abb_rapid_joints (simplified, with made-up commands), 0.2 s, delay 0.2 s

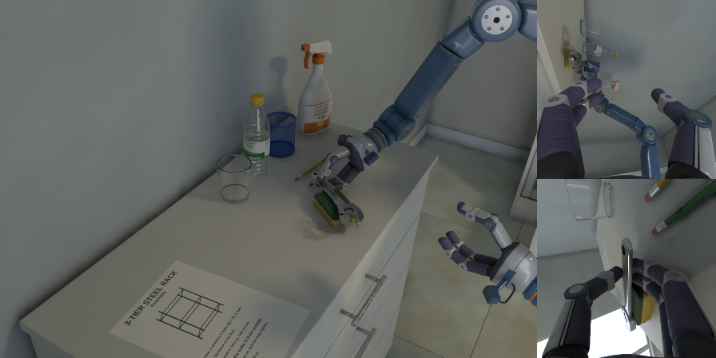R joints 103 30 75 117 -46 22, 731 -371 905, 86 31 -41, -39 -14 -91, 9, tips 0 -13 144, 12 13 146, -12 13 147. L joints 105 -7 94 128 -96 17, 609 -15 1029, 49 -85 19, 4 23 97, 70, tips 0 44 145, 12 -42 147, -12 -44 146. Torso joints 784. Camera 1108 636 1623, -19 -81 -56, -98 22 2
T_ROB_R: MoveAbsJ [103.1,30.1,74.7,116.6,-46.4,22.0], v10, fine, tool0;
T_ROB_R: g_MoveTo 8.7;
T_ROB_R: Set_thumb [0.0,-13.0,144.4];
T_ROB_R: Set_index [11.5,12.5,146.4];
T_ROB_R: Set_middle [-11.5,13.1,147.3];
T_ROB_L: MoveAbsJ [105.3,-7.1,94.3,128.0,-96.3,17.4], v10, fine, tool0;
T_ROB_L: g_MoveTo 69.7;
T_ROB_L: Set_thumb [0.0,43.8,145.2];
T_ROB_L: Set_index [11.5,-42.4,146.7];
T_ROB_L: Set_middle [-11.5,-43.6,146.4];
Set_torso [783.5];

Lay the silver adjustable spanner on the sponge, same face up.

T_ROB_R: MoveAbsJ [103.1,30.1,74.7,116.6,-46.4,22.1], v10, fine, tool0;
T_ROB_R: g_MoveTo 38.0;
T_ROB_R: Set_thumb [0.0,-27.0,145.4];
T_ROB_R: Set_index [11.5,29.1,146.1];
T_ROB_R: Set_middle [-11.5,25.9,146.4];
T_ROB_L: g_MoveTo 70.1;
T_ROB_L: Set_thumb [0.0,44.1,145.2];
T_ROB_L: Set_index [11.5,-42.7,146.7];
T_ROB_L: Set_middle [-11.5,-44.2,146.6];
